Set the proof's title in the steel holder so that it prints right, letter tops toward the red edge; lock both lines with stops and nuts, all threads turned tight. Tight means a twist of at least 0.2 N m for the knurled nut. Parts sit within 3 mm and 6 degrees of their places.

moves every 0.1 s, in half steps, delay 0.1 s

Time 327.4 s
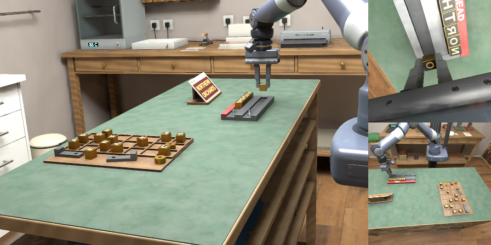C516 R565580647500600500406500535023e589489573

hold
R499498498
hold
R500498494502502499500
R499498492
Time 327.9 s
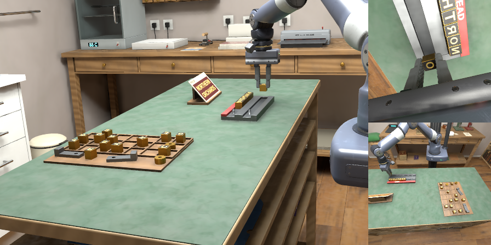C516 R564580647500600500407500536023e589489573

R500502494
R501510497501500502500
R502516499
R502518499
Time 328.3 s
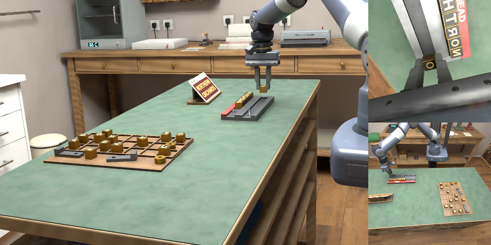C516 R564583646500600501407499536023e589489573

R502518499
R502516499
R501512502
R501510502
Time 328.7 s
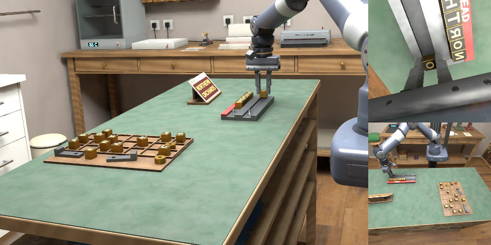C516 R564586646500600501407499536023e589490574

R502506499
R500506500
R500502500
hold
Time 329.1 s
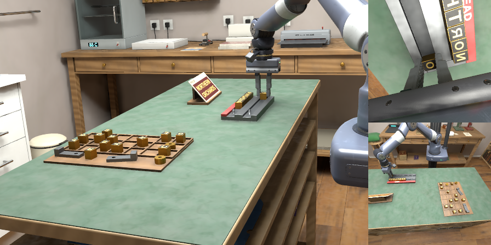C516 R565588647500600501407500536023e589492574

hold
R499498498500500500510
hold
hold
hold
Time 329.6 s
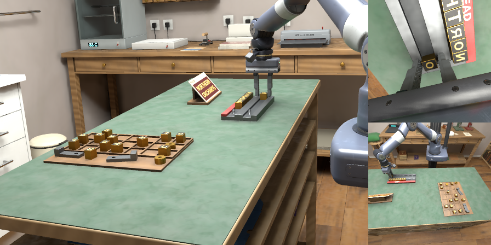C516 R564588647500600501407500536033e588492575

R502492499
R502480499
R498468494500502500500
R490462491500504500500
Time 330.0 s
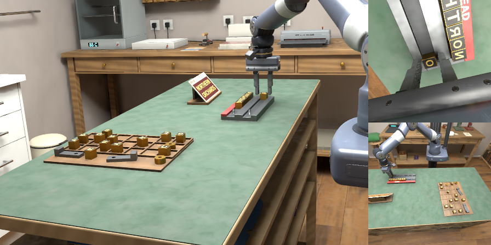C516 R564584647500600501407500537033e589490574

R469472477498508501497
R438486456494516502500
R413496437493524504500
R398498425491528505500
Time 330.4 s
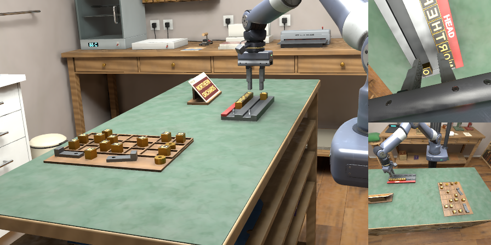C516 R555581640499600498411500545030e586488571

R390498420489530506500
R388498420492530507500
R386498421492530507500
R389498424492530507500
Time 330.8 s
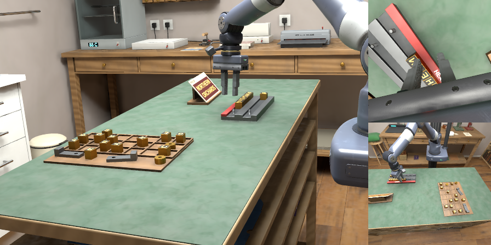C516 R527581621492599492425500566030e573485562

R387498423493530509500
R389498422493530509500
R386498421493532511500
R387498423493532511500
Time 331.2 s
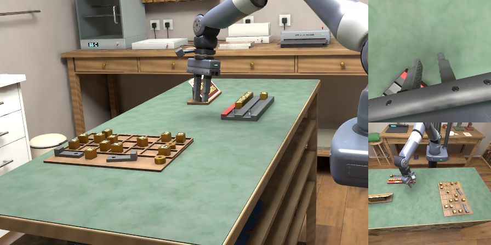C516 R506581606485598489439500579030e565485557

R386498421493530511500
R387498423495530510500
R387498425495530510500
R388498427496530512500
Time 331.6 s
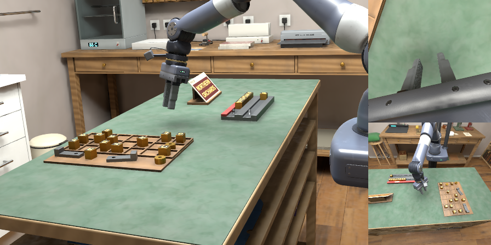C516 R480581589476596490459500591030e555487549

R385498425498532511500
R388496427498530511500
R387498425498530511500
R388498427500532513500
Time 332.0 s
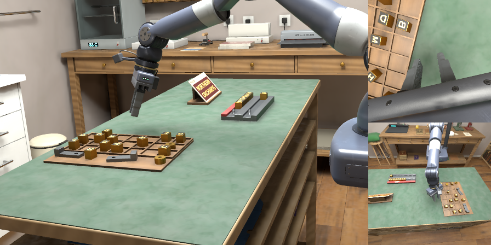C516 R455580573466594494481500598030e545493540

R391498430500530513500
R400498437499526511500
R415502445499524509500
R438508460501518508500
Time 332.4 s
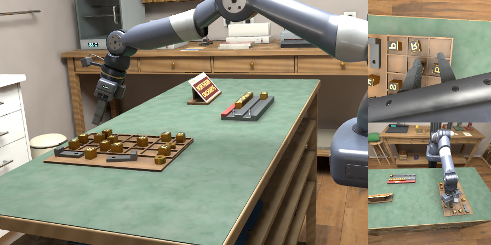C516 R432581558459591501502500600030e534504530

R459510474502512506500
R480508486
R494502496501502502500
R500500500
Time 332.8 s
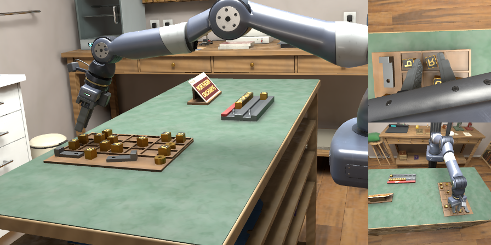C516 R424583553456590505510499599030e529514525

hold
hold
hold
R504502501498500501500
R504508501
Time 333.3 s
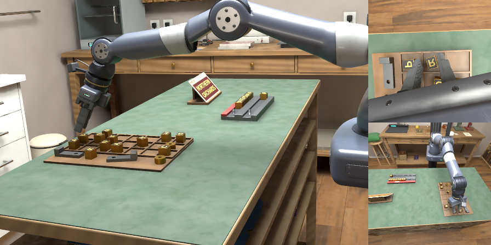C516 R424583553456590505510499599030e529514525

R504516501
R504522501
R504522501
R503516501
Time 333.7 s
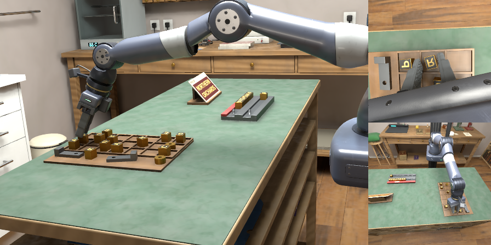C516 R424587553456590505510500599030e529515526

R503510501
hold
R504500499
R502500499500500500470
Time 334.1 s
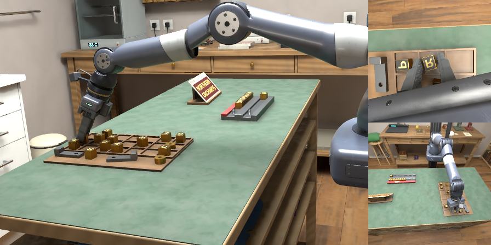C516 R424589553456590505510500599030e529517526

hold
hold
hold
hold
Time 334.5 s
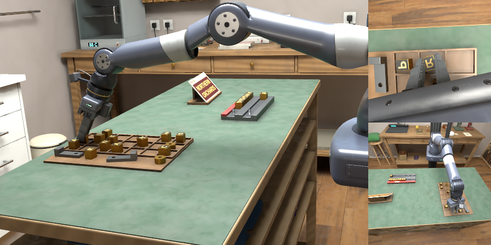C516 R424590553456590505510500599019e529517526

hold
R503482501
R504466501
R507450502498498501500
R513448508498494501500
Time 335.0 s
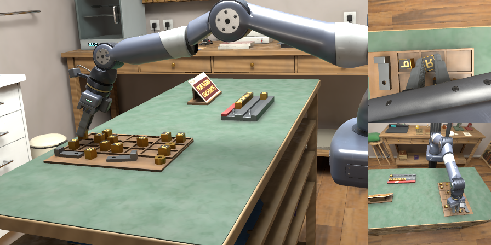C516 R425585553456590504510500599019e529515526

R540462529500484500500
R568484549500474500500
R596494569498462501500
R611498578498454501500
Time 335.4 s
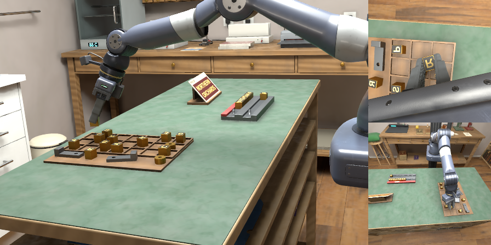C516 R435579561456590498495500600019e534504530

R618496584500452500500
R617498582500450500500
R620498584500450500500
R622498585500448500500
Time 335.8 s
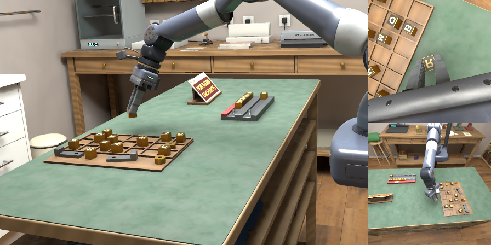C516 R460579579459589482460500591019e546494543

R619498582500450500500
R620500585500450500500
R620498585500450500500
R620500585500450500500
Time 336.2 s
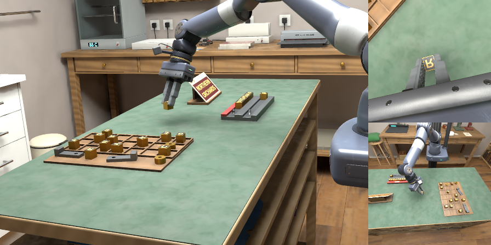C516 R489579600470589467426500567019e559497561

R610502579500454500500
R601506571500458500500
R577516552500468500500
R555528536502478499500
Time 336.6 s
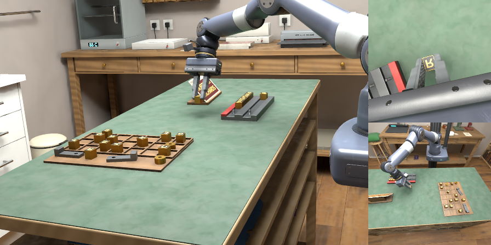C516 R509580614480589459410500544019e565504569

R530540519502488499500
R513544506500494500500
R504536501
R502522499
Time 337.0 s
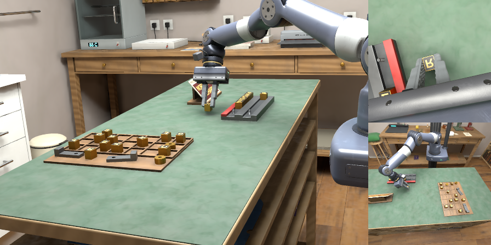C516 R515590618484589458407500536019e567513574

R502508499
R501504497
hold
hold
R501500497500500500513
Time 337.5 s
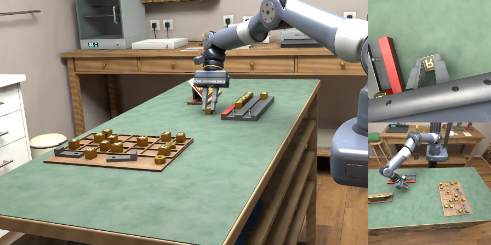C516 R515591618484589458407500536019e567514574

hold
hold
hold
R502490499500500500503
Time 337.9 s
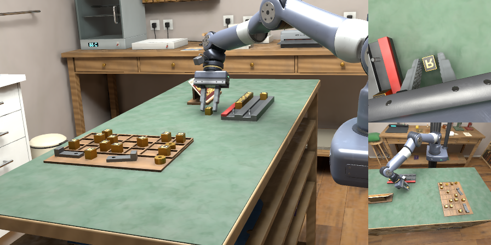C516 R515592618484589458407500536032e567514574

R502478499
R500470500502502499500
R499466498502506499500
R499474498506518498500
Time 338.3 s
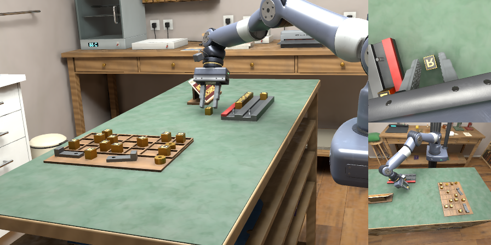C516 R515587618483590459407500537035e567510573

R498488501511538494500
R497496503513558489500
R497500503516572486500
R499500503518578483500
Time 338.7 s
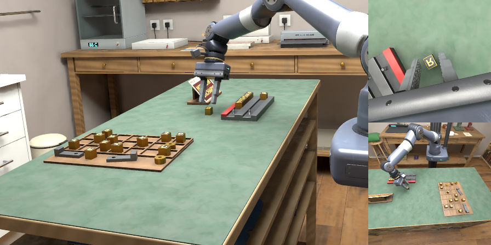C516 R514585619478593470420501560035e569500570

R499498503516580480500
R501500502511580477500
R503500501507580477500
R504500499505578477500
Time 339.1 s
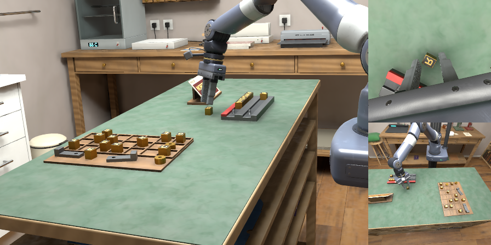C516 R513586619483598495475501597035e567489562

R506498498503574478500
R505498496500562481500
R503498497497548486500
R503498497497532491500
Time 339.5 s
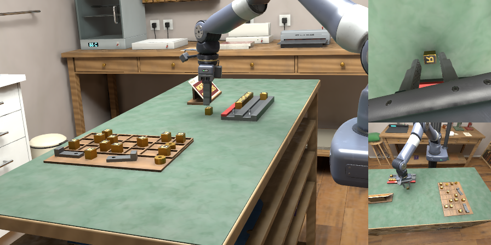C516 R514586619496600501521500598035e564490560

R503498497498516494500
R501498497499506498500
hold
hold
